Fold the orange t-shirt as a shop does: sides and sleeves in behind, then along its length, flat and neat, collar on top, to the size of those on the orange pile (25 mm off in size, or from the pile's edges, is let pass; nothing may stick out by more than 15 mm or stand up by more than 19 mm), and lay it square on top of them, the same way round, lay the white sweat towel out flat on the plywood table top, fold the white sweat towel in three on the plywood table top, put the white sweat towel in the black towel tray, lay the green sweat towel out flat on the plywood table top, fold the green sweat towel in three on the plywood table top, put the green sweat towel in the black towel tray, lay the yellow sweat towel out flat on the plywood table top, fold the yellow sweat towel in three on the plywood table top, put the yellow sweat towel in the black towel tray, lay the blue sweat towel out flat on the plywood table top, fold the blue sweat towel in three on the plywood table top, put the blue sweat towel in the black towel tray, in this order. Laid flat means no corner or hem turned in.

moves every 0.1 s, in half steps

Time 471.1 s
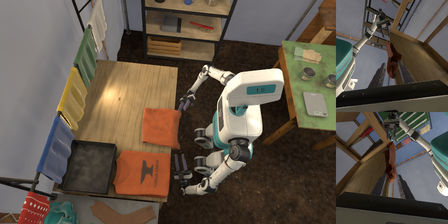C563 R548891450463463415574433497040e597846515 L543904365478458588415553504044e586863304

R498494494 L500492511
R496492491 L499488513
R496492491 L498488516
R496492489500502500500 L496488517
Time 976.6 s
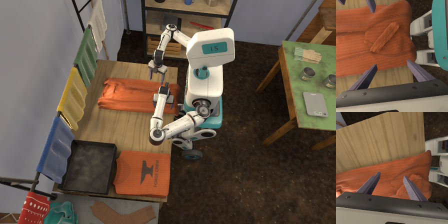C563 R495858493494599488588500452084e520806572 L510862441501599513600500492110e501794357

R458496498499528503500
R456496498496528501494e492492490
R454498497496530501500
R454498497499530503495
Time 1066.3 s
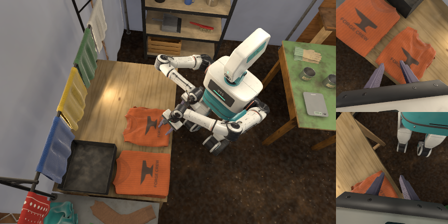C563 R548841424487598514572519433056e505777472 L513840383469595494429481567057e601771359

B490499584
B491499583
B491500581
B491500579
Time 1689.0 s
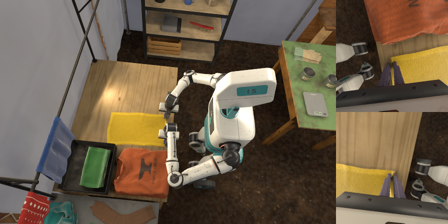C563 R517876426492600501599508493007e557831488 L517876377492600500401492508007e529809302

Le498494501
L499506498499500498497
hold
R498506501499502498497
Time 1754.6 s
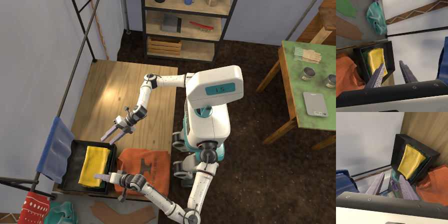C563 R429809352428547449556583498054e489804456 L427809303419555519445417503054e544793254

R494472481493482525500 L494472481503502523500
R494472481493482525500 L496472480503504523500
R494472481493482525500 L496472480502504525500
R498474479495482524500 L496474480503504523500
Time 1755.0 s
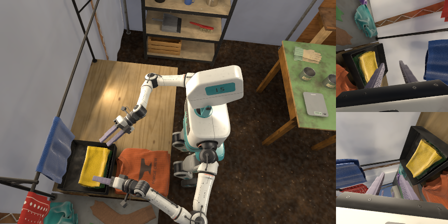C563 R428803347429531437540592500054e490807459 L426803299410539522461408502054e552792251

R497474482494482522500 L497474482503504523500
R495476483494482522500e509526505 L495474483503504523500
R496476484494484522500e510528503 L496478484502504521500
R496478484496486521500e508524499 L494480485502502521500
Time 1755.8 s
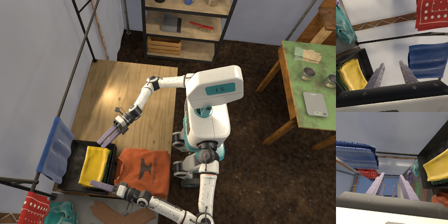C563 R426793341436505424508600500054e493816459 L424793293404507526493400500054e559793250

R491488495499500520500e509526485 L492488497501500519500
R493488494500500517500e510526483 L492488497500500517500
R492490497502500514500e511530480 L493488494500500515500
R496494500 L496494495500500511500
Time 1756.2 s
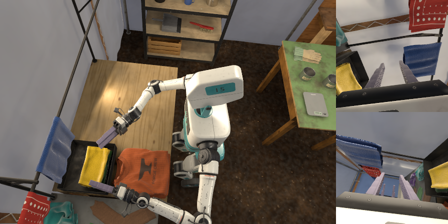C563 R424790340436497424494600501054e495822455 L422790292404495527505400500054e558801251

R498498501499500503500
hold
hold
R497496499500500506503e508516488 L496494501500500506503
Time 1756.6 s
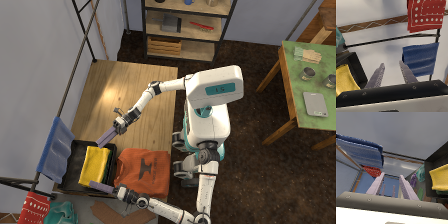C563 R424790340436496424493600500054e496823455 L422790292404493527507400500054e558803252

R495494498502500514500e514528481 L493490499501500513500
R491492499501502519500e515528479 L490492497500500517500
R489490500500502522500e514524481 L488490496500498522504
R489486500501500523500e512520482 L488488498501498523500
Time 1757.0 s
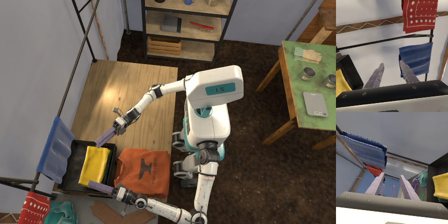C563 R422788340436488424480598501057e498828451 L420788291405481527520402500058e556815256

R487488499502500525500e509516485 L486488497502500525500
R488488498500500526500e504508490 L486486497502500527500
R487488499500500526500e501502493 L484488498502500527500
R487488499502500525500e499498492 L485490500502500525500e464560555
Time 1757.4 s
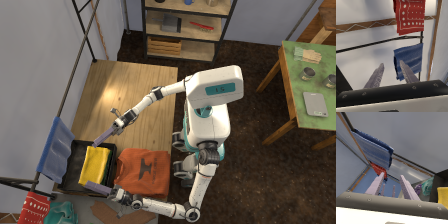C563 R419786340440476424462592502057e500830449 L417785291411463526538408498058e549829266

R487490499501500523500e495494493 L487490499501500523500e465550553
R487492499501500519500e494492496 L488492498501498519500
R489494500502500514500 L489492500502498514500
R494496500499500509500 L494494500501500508500
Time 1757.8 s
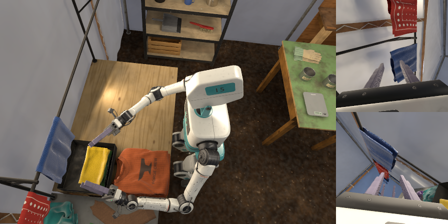C563 R417784340444468423448586502057e498828448 L414784291417450525551414498058e543838275

hold
hold
hold
R496492500501500504500 L497496503500500504500
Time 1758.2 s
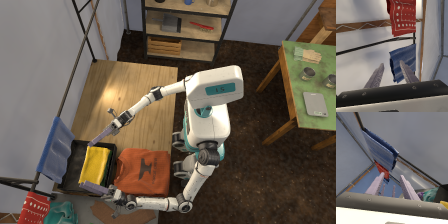C563 R416784340445467424447585502057e498828448 L414783291418449526552415498058e542838276

R491486499500500506500 L492492507499500507500
R485482500501500508500 L488490507501500508500
R484480498501500508500 L488488507502500510500
R482476499500500511500 L487486510500500511500
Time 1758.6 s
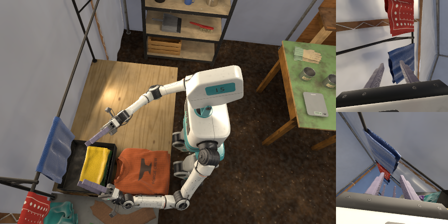C563 R413780339447465423442582503057e496823447 L412781292421444525558418498058e537839280

R480474499500500511500 L487486510501500513500
R478474498501500513500e480454499 L489488509501500513500
R475476497501500513500e478446498 L489488509501500513500
R474476500501500513500 L490486508501500513500
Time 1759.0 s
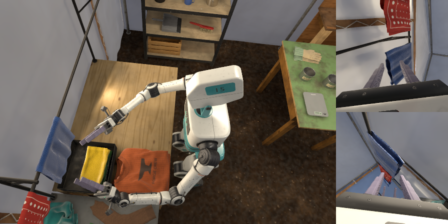C563 R409774339450460423435576503057e491814446 L409778294427436525565424497058e531840286

R475478497501500513500 L490490508501500513500
R473480498501500513500e488452481 L490490508501500513500
R472484500502500510500e488452481 L490490506500500511500
R473486502e493462481 L489490504
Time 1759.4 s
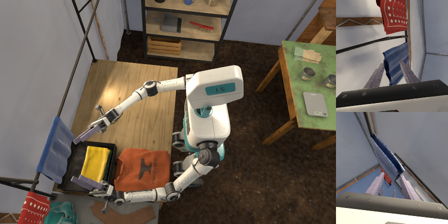C563 R403770339454456423428569503057e488804442 L407776296433430525572430497058e525838291

R477488501e496474480 L491490504
R478490500e498478479 L491492504
R480496499e500482478 L492494501
R487498501e499490487 L494498500
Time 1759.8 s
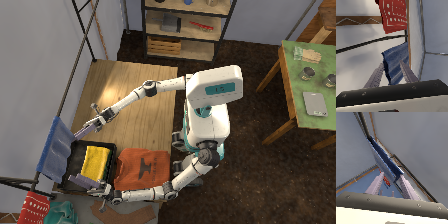C563 R398768339454456423428569503057e488799438 L405774296433430525572431497058e522837292

Re501498497
hold
hold
hold
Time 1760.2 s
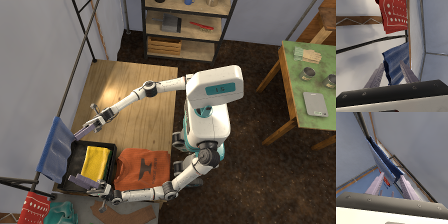C563 R398768339454456423428569503057e488798437 L405774297433430525572431497058e522837292

hold
hold
hold
R492498501
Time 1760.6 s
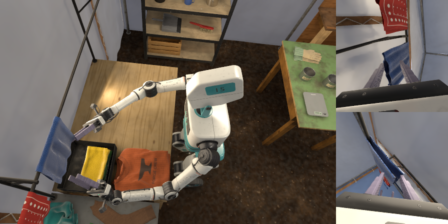C563 R398768339454456423428569503057e488798437 L405774296433430525572431497058e522837292

R486492502
R489486500498500501500
R495484498
R497482499
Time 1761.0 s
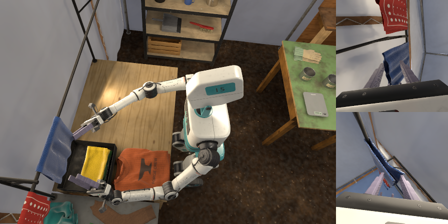C563 R395765339454455423428569503057e488796434 L405774296433430525572431497058e522837292

R501482497
R501490497
R500496500
hold
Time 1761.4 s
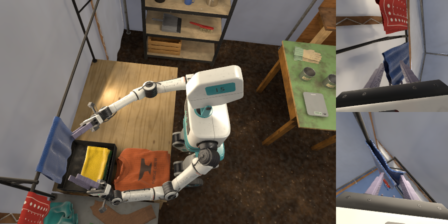C563 R396763339454455423428569503057e488794434 L405774296433430525572431497058e522837292

hold
hold
hold
R503502501499502498497
R507504501499502498487
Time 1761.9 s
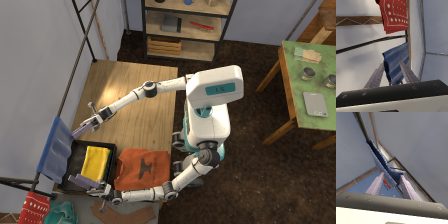C563 R396763339454455423428570503057e488795435 L405774296433430525572431497058e522837292

R506506500
R504506499500500500476
R502506499
R500506500
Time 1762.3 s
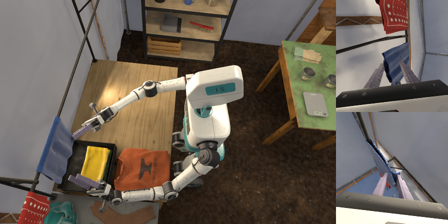C563 R397764339453456424429570503033e488797436 L405774296433430525572431497058e522837292

hold
hold
R500500500501500502490
hold
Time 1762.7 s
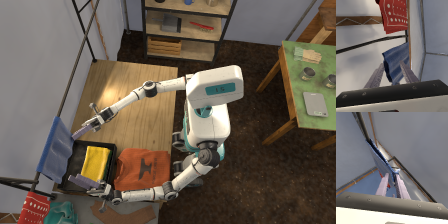C563 R397765339453455424428570503023e488797436 L405774296433430525572431497058e522837292

R498500501
hold
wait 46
R500500500500500500494
hold
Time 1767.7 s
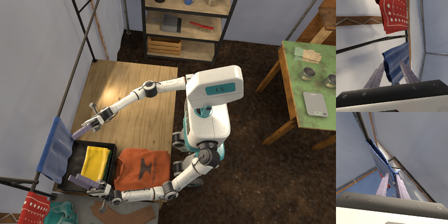C563 R396765339454455423428569503023e488796436 L405774296433430525572431497058e522837292

R499502498
hold
hold
hold
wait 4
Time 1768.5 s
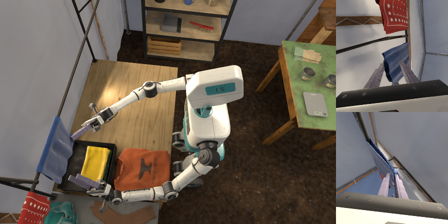C563 R396765339454455423428569503017e488796435 L405774296433430525572431497058e522837292

R500502504501498497496
R500504506501498497491
R500504504
R498506501500500500491
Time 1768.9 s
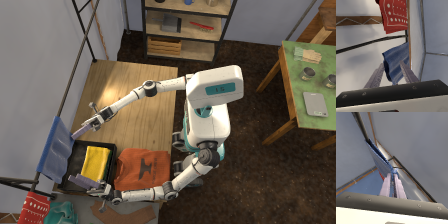C563 R396766340454456423429570503008e488796437 L405774296433430525572431497058e522837292

R496506501500500500494
hold
hold
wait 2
R499504498500500500490
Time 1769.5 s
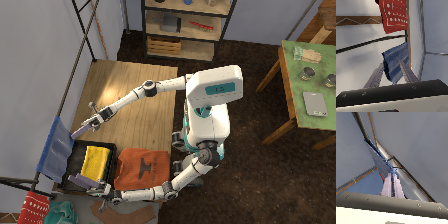C563 R396766340454456423429570503006e488796436 L405774296433430525572431497058e522837292

hold
hold
R498504501
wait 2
R503504501501500497500
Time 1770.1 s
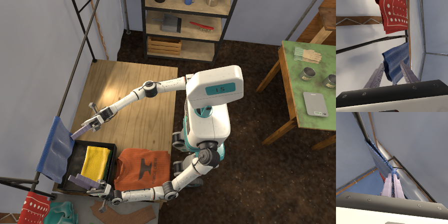C563 R396766340454456423428570502005e488796436 L405774296433430525572431497058e522837292

R509502501500500496500
R515502500501500493500
R517502500501500493500
R519502499501500493500
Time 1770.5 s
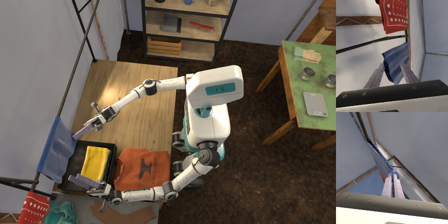C563 R399766340452458423431573503005e487799441 L405774297433430525572431497058e522837292

R521502498500500494500
R517502500500500494500
R513500499500500496500
R506502500
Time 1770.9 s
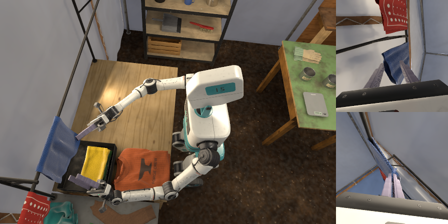C563 R403765339451460423434575503005e488802445 L405774296433430525572431497058e522837292

R503504501501500497500
hold
hold
hold
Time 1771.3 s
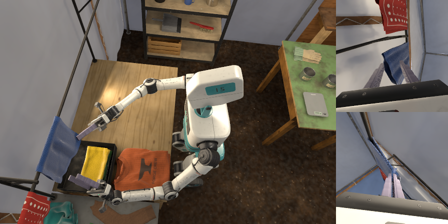C563 R403765339451460423434575503005e488802446 L405774296433430525572431497058e522837292

R500502500500500496510
R502502499498500490508
R502504499499500487500
R502506499501500487500
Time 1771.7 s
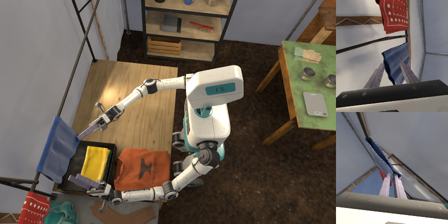C563 R404766339448463423440580503013e488804446 L405774296433430525572431497058e522837292

R503502501499500487500
R504502500498500490500
R506502500
R508500499
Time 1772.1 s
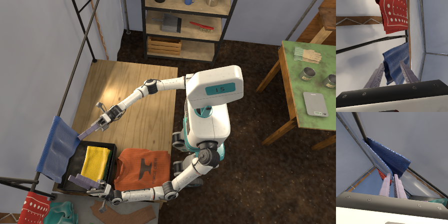C563 R405767339446466423444583502013e489806447 L405774296433430525572431497058e522837292

hold
hold
hold
hold
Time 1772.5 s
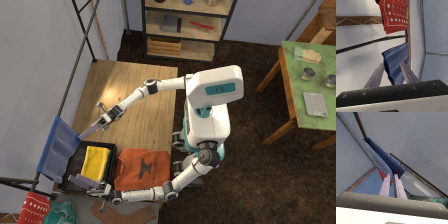C563 R405766339446466423444583502013e489807447 L405774296433430525572431497058e522837292

hold
R499498498
R499496496500500500494
R498494494500500500494
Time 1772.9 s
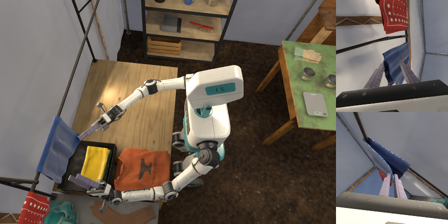C563 R405766339446466423444583502013e489806447 L405774296433430525572431497058e522837292

R498496494500500500494
hold
hold
R500500500500500500495
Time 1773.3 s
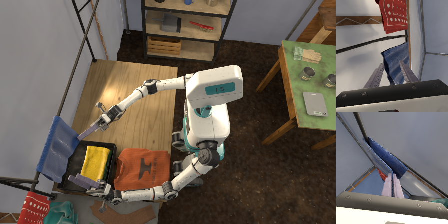C563 R405765338446466423444583502004e489806446 L405774296433430525572431497058e522837292

hold
hold
hold
hold
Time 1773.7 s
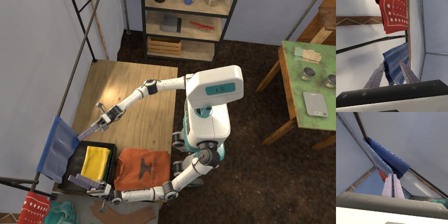C563 R405765338446466423444583502004e489806446 L405774296433430525572431497058e522837292

hold
hold
hold
hold
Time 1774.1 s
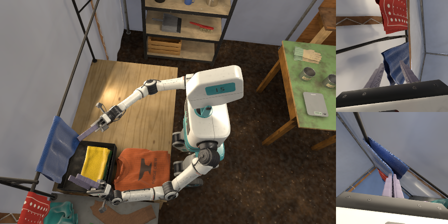C563 R405765338446466423444583502003e489806446 L405774296433430525572431497058e522837292

hold
R506498500500500496500
R513494499501500491500
R519492499500500489500
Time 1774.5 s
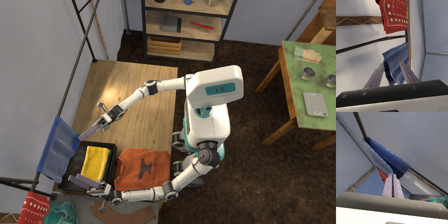C563 R407764338445468423448585502003e489807446 L405774296433430525572431497058e522837292

R523492497499500487500
R523492497498500486500
R522490500498500486500
R518492501499500487500
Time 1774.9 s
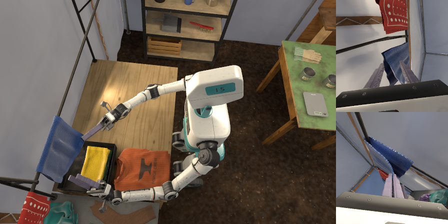C563 R411763338442473423457590502003e492815442 L405774296433430525572431497058e522837292

R513494501499500492500
R508496499
R502500499499500498500
R500500500
